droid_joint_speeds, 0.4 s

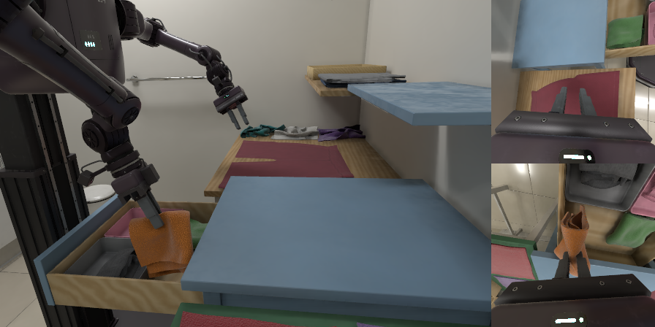R joints 80 47 -130 133 -48 -58 -34, 300 -166 194, 39 -1 -92, -24 97 -11, 13. L joints 93 102 -116 122 -35 4 9, 411 324 298, 45 -42 -79, -87 0 -50, 24. Torso joints 792. Base. Camera 574 -691 510, -14 93 -33, 99 14 -4

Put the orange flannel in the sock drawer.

[-0.19, -0.08, 0.00, -0.17, 0.12, -0.14, 0.05, 0.92, 0.00, 0.01, 0.01, 0.01, -0.01, 0.00, 0.00, 0.78, -0.004, 0.000, 0.000, 0.000]
